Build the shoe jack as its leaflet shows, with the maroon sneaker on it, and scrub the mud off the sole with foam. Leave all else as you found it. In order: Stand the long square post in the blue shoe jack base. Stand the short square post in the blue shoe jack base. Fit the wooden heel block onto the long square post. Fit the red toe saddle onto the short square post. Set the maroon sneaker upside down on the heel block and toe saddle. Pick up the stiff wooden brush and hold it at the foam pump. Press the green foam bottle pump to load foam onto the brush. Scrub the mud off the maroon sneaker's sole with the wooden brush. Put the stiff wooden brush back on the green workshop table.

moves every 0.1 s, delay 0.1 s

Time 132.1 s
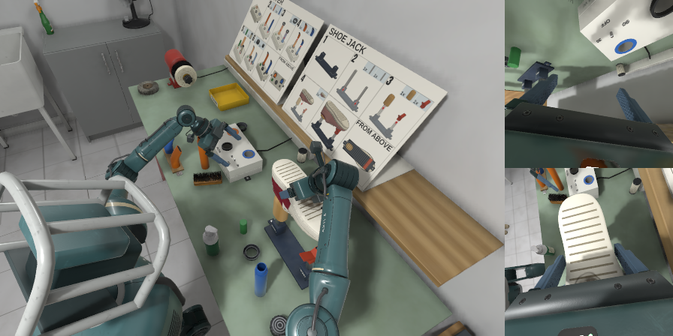C546 R532662385476582552590500543090e523641289 L482694458568574496533474591110e388691427

hold
L500499500
hold
L500500500500500500460
L500500500500499500460
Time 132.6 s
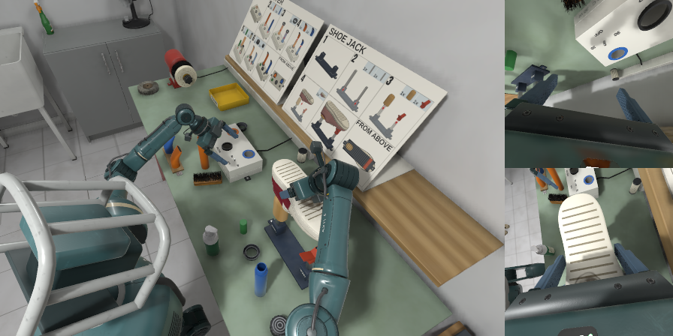C546 R532662385475582552590500543090e523641289 L481695459567574498532474591110e388690427

L500500499501499500460
L500500499501500500460
L500500500500500499463
hold
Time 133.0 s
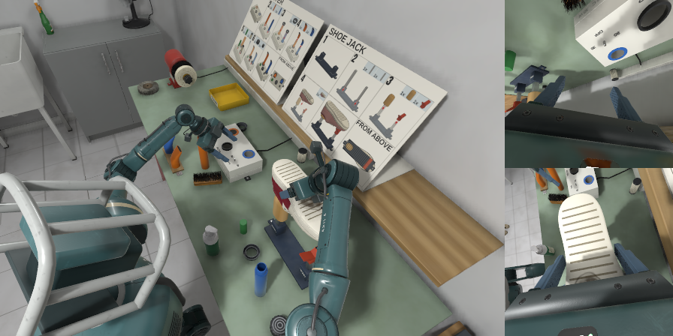C546 R532662385475582552590500543090e523641289 L481695459567574499532473591075e388690427

hold
hold
hold
R499501499
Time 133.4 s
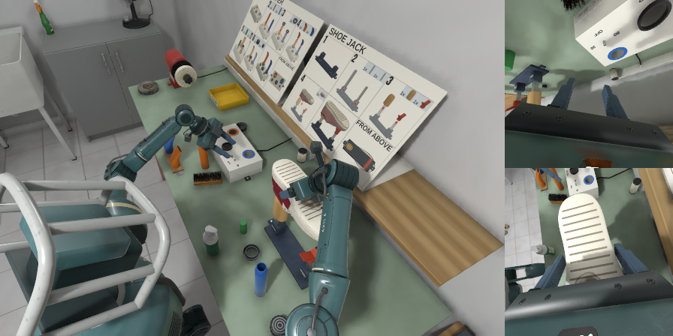C546 R532662385475582552590500543090e523641289 L481695459567574499531473591051e388691426

R499503498e502498497
R500507498
R500508499
R500512500
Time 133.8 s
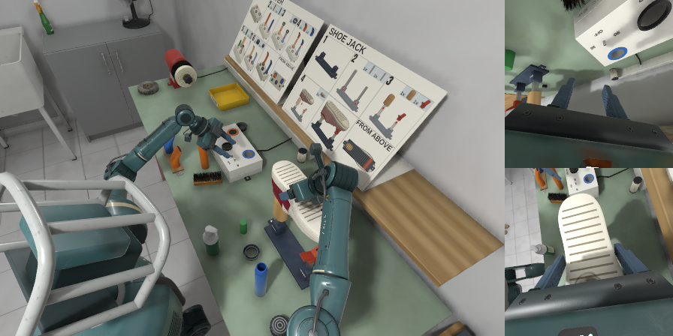C546 R532664385476582552590500543090e524641288 L481695459567574499531473591051e388691426

R500515500
R500521499
R500524499
R499526500
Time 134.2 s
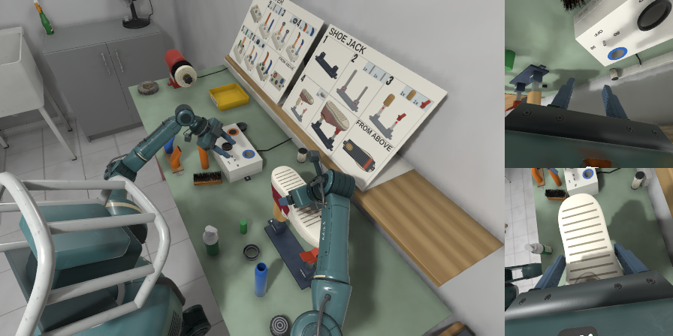C546 R532671385476582552590500543090e525644286 L481695459567574499531473591051e388691426

R500526500
R500524499
R500520500
R500514500
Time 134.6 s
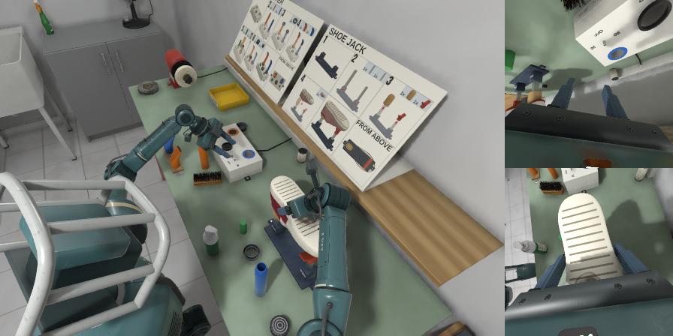C546 R532683385475582552590500543090e528651284 L481695459567574499531473591051e388691426

R500509500
R500504499
hold
hold
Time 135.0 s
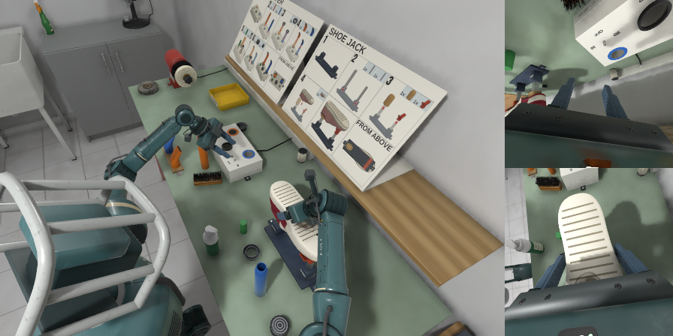C546 R532687385475582551590500543090e528653284 L481695459567574499531473591051e388691426

hold
R500500500
R500502500
R500504500
R500504500
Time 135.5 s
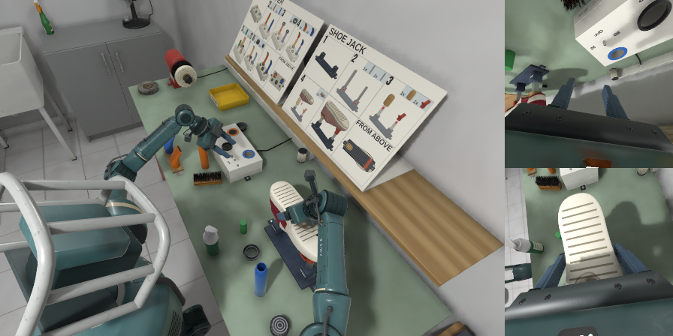C546 R532687385475582551590500543090e528653284 L481695459567574499531473591051e388691426

L500500500
R501505500
hold
hold
R500505500500500500520 L498502500500499502500
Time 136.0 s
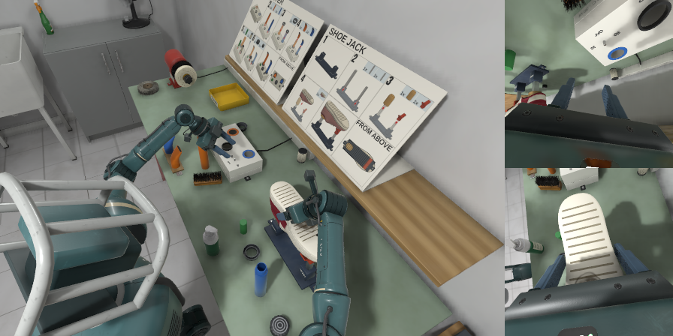C546 R531687385475582551590500543090e528653284 L481695459567574499531473591051e388691426

L493505499501497504500
R502500497 L486509498501492507500
R503489494 L478514497502488510500
R505479488 L467519495503485514500
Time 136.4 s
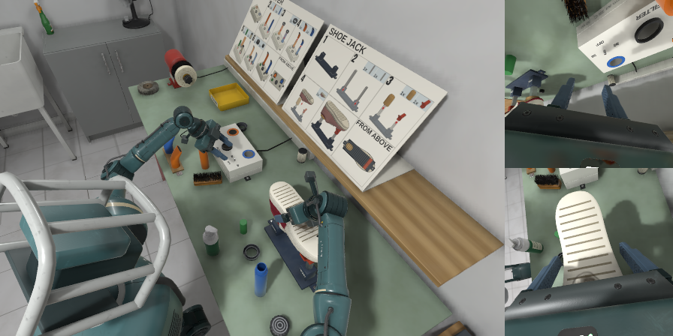C546 R532686383475582551590500543110e528652283 L475698458560580507524474594051e384691425

R507473484 L459524493503481516500
R508470480500502499500 L454527491502479517500
R508471476501505499500 L453528491501479517500
R509474467502512498500 L459525493501482515500
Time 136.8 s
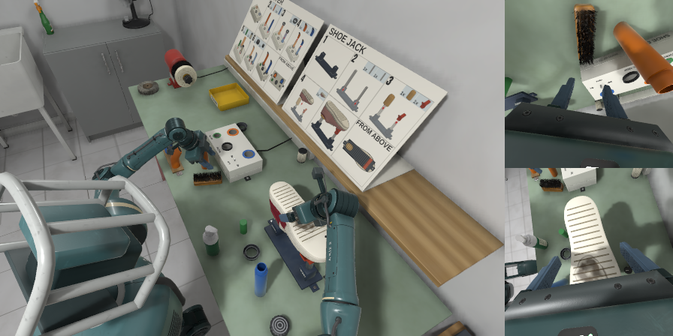C546 R535676377477582552591499541110e529648278 L459707455539589522506474596051e378694421

R510478458502518497500e507482445 L468520495501485512500
R509487449503522497500e504485433 L478514496500490509500
R507498443504523498500e500492428 L487509498500494506500e493495499
R506512442505523499500 L494504499500497503500e495494501
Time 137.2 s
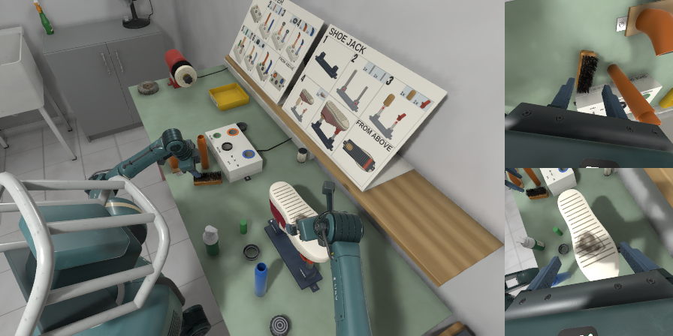C546 R539669355498580561599494511110e532641249 L447715453519594529491472596051e372696417

R503522446505521501500
R500528455505518503500 L500501500
R499529464504515503500
R498524476502510503500
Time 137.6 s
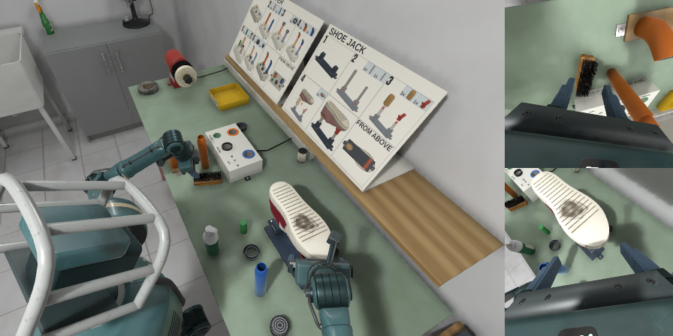C546 R539679335514575565598496483110e528647225 L446715453518594529491472596051e372695417

R498516486501506502500
R499508494
hold
hold
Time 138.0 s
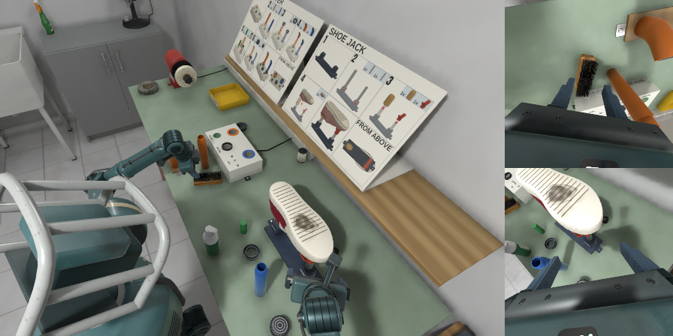C546 R539683332516574565597498478110e526649221 L446715453518594529491472596051e372695417

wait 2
L498506500
L496514501
L494526502
L495534504
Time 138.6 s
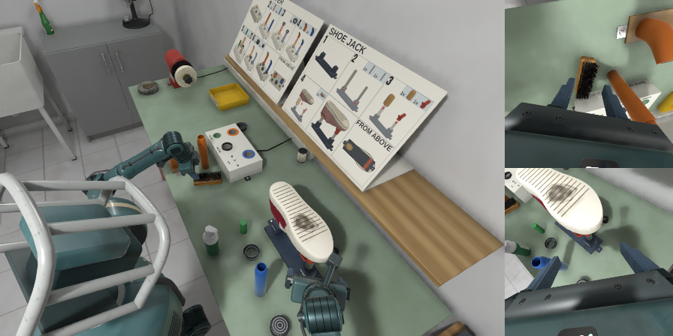C546 R539683332516574565598498478110e526649221 L445719453518594529491472596051e370698414

L498533506
L502526507
L503518506
L503512504
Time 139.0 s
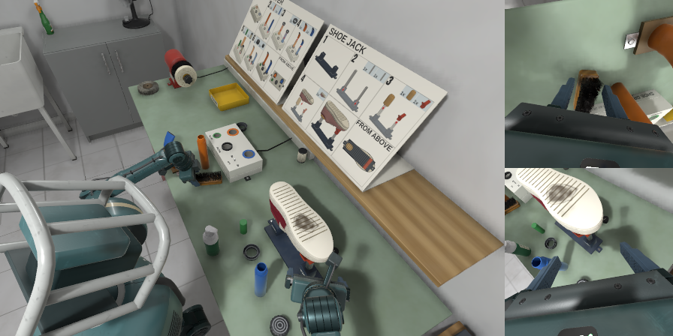C546 R539683332516574565598498478110e526649221 L445732456518594529491472596051e369702411

L502506502
L501502500500500500460
L500500500500499500460
L500500500500500500460
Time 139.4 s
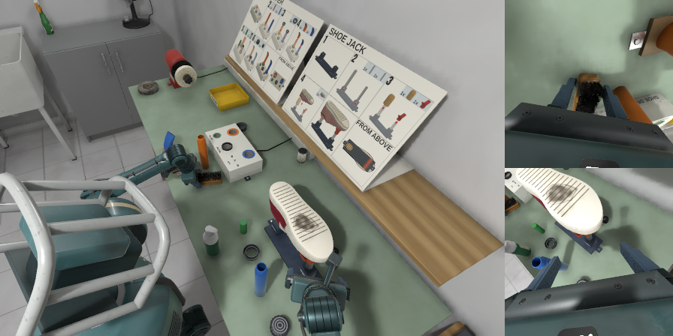C546 R539683332516574565598498478110e526649221 L445734456518594529491472596043e369702412

L500501500500500500490
L500501500500500500490
L500501500500500500490
L500501500500500500490
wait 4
R495497500500499500460 L500494499
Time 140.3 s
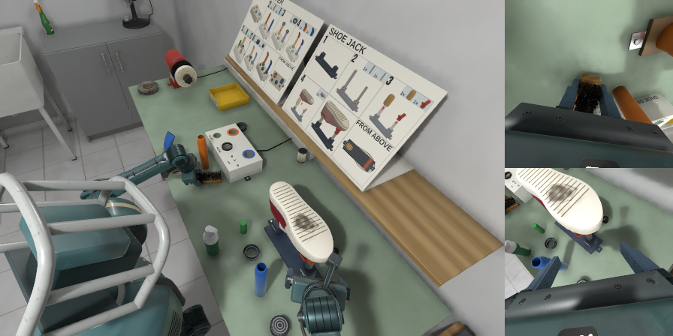C546 R539683332516574565598498478110e526649221 L445734456518594529490472596036e369702412

R488494500500498500460 L500486497500501499500
R476488501500496500460 L503478489500506496500
R465485504499494501460 L505474479499512494500
R454488513499491501460e503484516 L510471469498519491500
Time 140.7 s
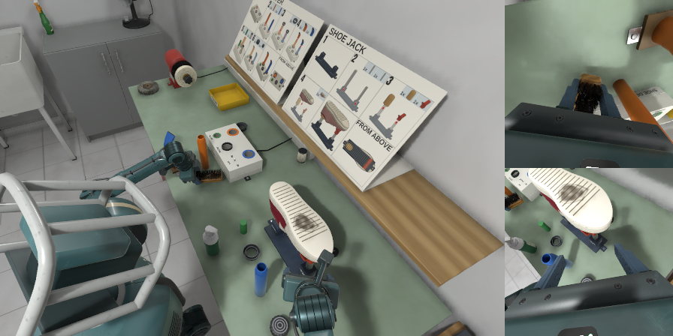C546 R530679332512575565599498483081e526646222 L447726452525593527497473596036e368702411

R449496523500489501460 L515470464499523490500
R450507532500489501460 L519472463500526489500
R454515537501489501460 L523474466501527489500
R456520539501489501460 L527476469503528490500
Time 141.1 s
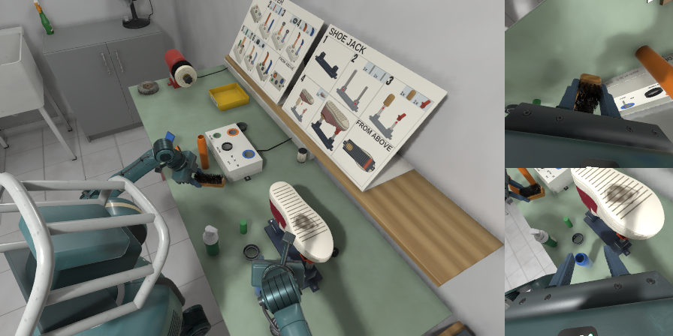C546 R509680345501575566600499499045e530642237 L454714437546588513528472592036e368705409

R457522538502489501460 L529479472504528491500
R456522536502490501464e505504549 L530482475506528492500
R454521533502491501500e501504550 L531485477507528492500
R451518530502491501500e497506551 L531488479508528493500
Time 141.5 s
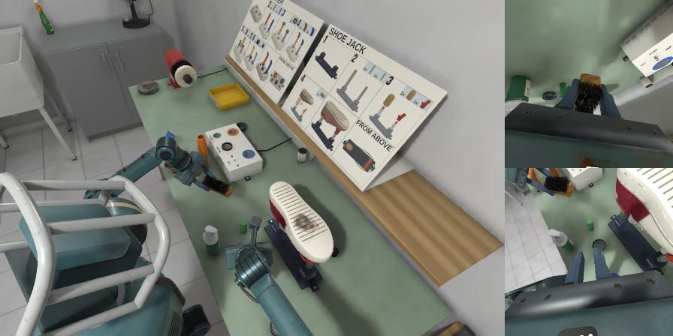C546 R491690360491573567599500513009e532644258 L467706426558581498558460571036e372701414

R449515527503491501500e494508549 L531490481509527495500
R452511521503493500500 L530493482510527496500
R457508515502494500500 L529495482511527497500
R469505510501496500500 L528498482511527498500
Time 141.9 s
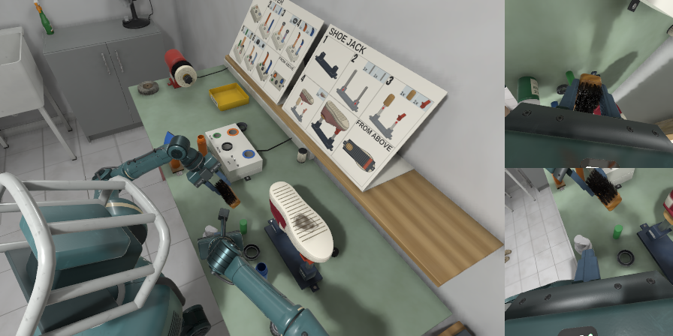C546 R471695370483571568597500524000e530647277 L479703418559579485577449537036e379692423

R482502506501497500500 L525500483511527499500e523476518
R492501503 L522502483511526501500e532497512
L520504483512526502500e540510508
L517506481512526503500e543514504
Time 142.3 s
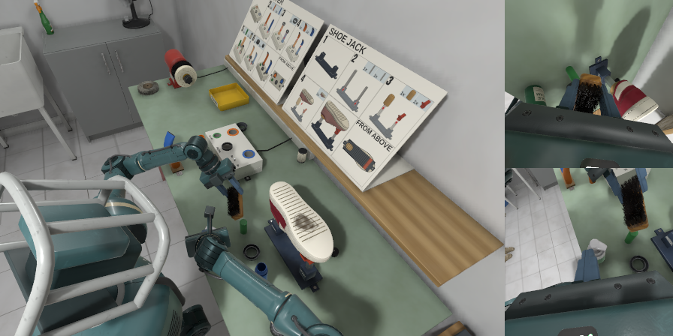C546 R465696372481571568596499527000e528647281 L488704411553582477584446502036e387686428

L514506479511526504500
L511507479510525506500
R500500499 L508508479509525507500
L505507480508521506500
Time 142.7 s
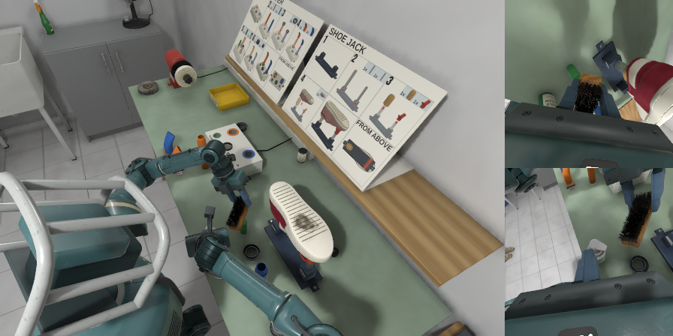C546 R466696372481571568596499527000e528648281 L493707401534590473580457458036e409692428

L502506483506517505500
L500505488503512504500
L500503493502507503500
L500501497501503502500
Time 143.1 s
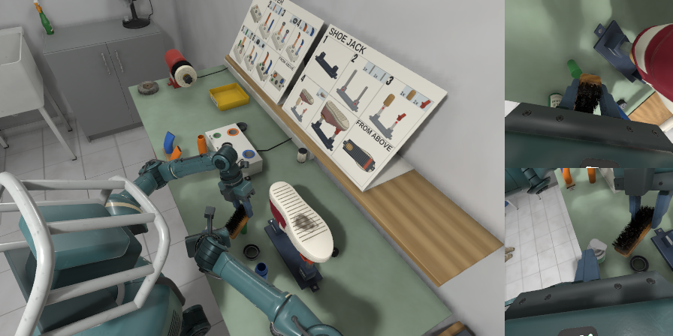C546 R466696372481571568596500527000e528648281 L494709396524593473572465441036e417693428

hold
hold
L500500500
L500500500500500500500
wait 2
R500501505 L498501498
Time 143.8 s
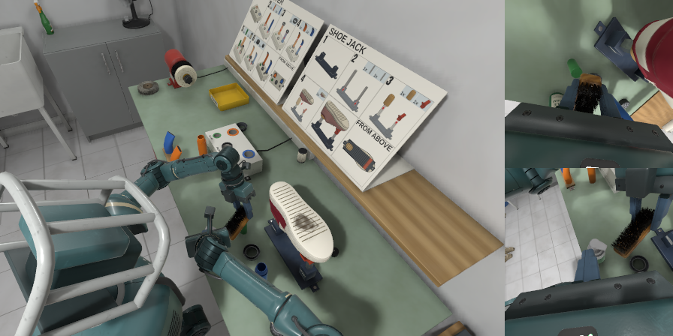C546 R466696372481571568596499527000e528648281 L494709395523594473572465440036e417693427

R501502511 L495502495
R501503518 L492503492
R501504521 L490504491
R501510517 L491504492
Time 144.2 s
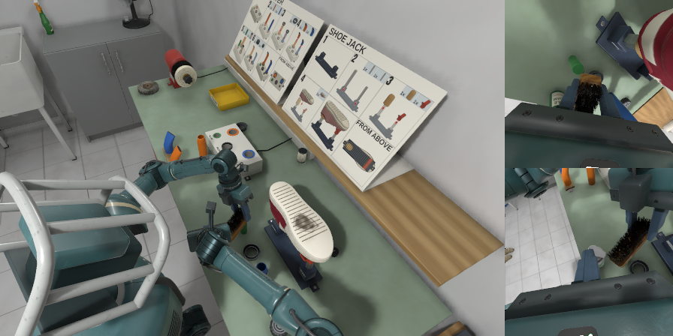C546 R466697378481571568596500527000e527649286 L491710393523594474572465440036e415694428

R501515510 L493503494
R501518505 L496502496
R500519502
R500521499e501511501
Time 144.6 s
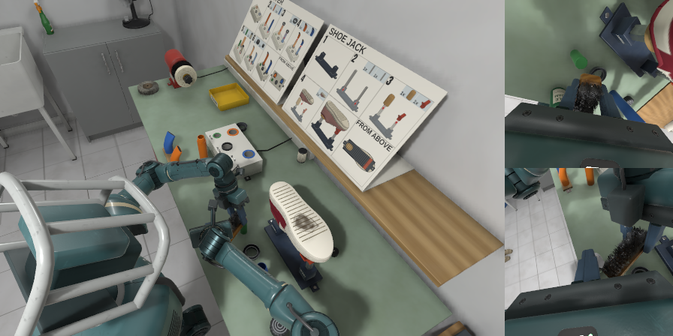C546 R466702381481570569596499527000e526653288 L489711391523594474572465440036e413694428

R501521498e500507501
R501518499e499506503
R501517499496501500500
R501514499
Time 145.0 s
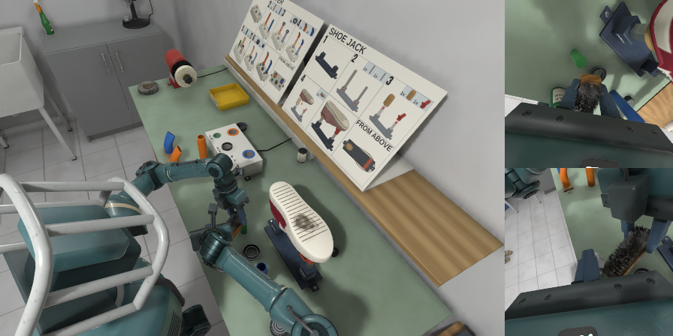C546 R466703381481568571596499527000e527654288 L489711391523594474572465440036e413694428

R501509498
R502501498
R502493499
R501492500
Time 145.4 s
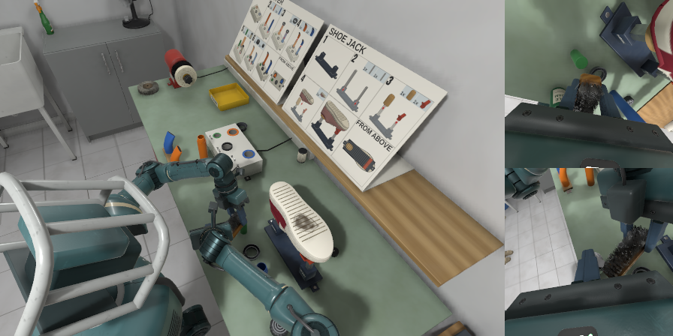C546 R466701381481569570596500527000e527653287 L489711391523594473572465440036e413694428

R500494500
R499500500
R500506500
R500514500
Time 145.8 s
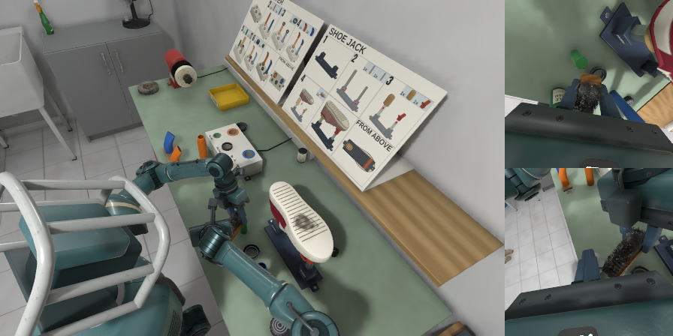C546 R466700381481570568596500527000e526652288 L489711391523594473572465440036e413694428

R501519499e499509503
R500521499e500509502
R500520499
R501518499
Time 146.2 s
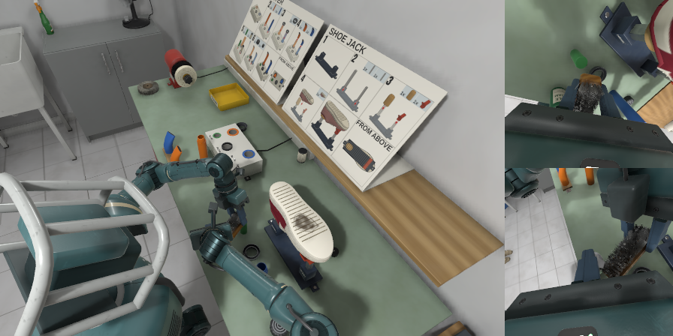C546 R466703382481569570596499527000e526654288 L489711391523594474572465440036e413694428

R502517498
R502514498
R502509499
R502501499
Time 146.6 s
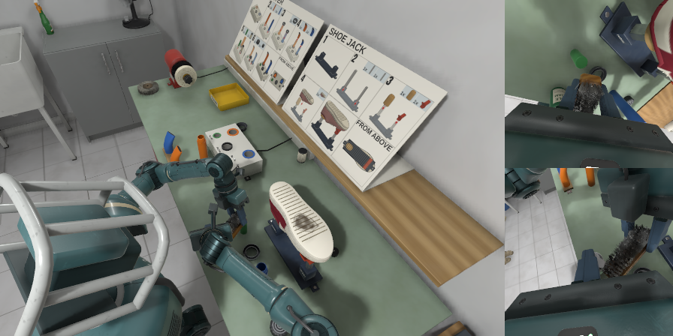C546 R466703381481568570596499527000e527654287 L489711391523594474572465440036e413694428

R500493499
R500492500
R500494500
R500495500
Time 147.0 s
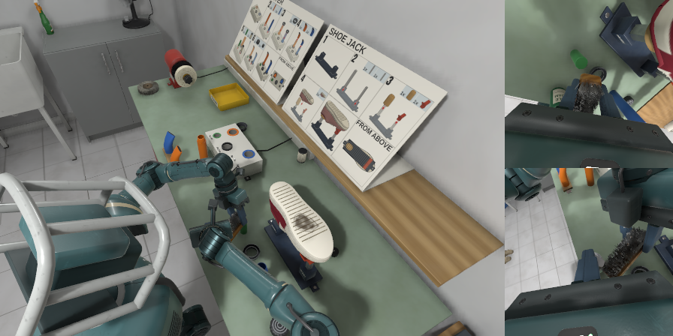C546 R467700381481571568596500527000e526651288 L489711391523594473572465440036e413694428

hold
hold
hold
R501496496
R503492492500500501540e503492491
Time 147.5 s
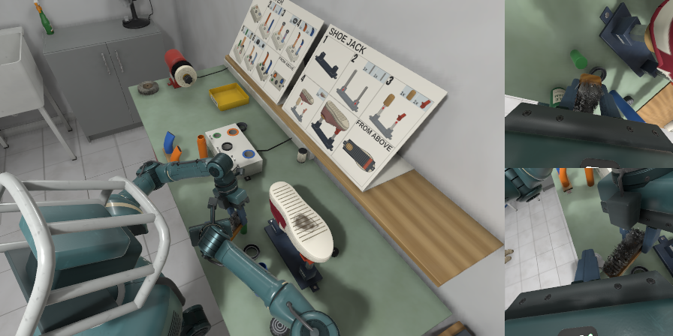C546 R466699381481571568596500527000e526650287 L489711391523594473572465440036e413694428

R505486488500502503540
R505482488500504507540
R505481491500506513540
R506482496500508519540
